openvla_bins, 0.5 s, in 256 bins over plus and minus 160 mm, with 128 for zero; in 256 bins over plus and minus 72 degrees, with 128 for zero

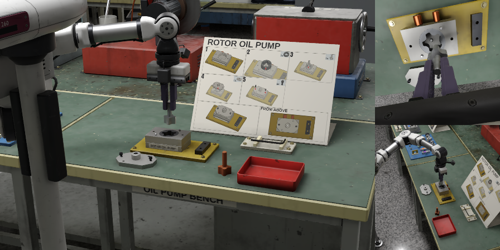R -51 -55 1747, 2 94 34, 95 9 -30, 11. Base. Camera 1552, -2 -94 -35

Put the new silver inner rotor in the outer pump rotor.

124 142 144 128 133 129 0 128 128 128
